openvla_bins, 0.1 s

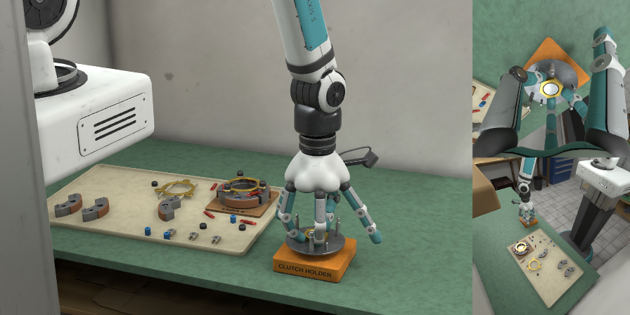R 136 126 1337, 2 93 36, -58 31 -76, 39, tips 0 -27 146, 96 -31 142, 15 22 146, -17 23 146, -89 -29 145. Base. Camera 667, -2 -93 -37

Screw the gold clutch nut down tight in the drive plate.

128 128 128 128 128 128 74 128 125 128 129 128 127 130 131 128 126 130 128 126 127 127 128 128 128
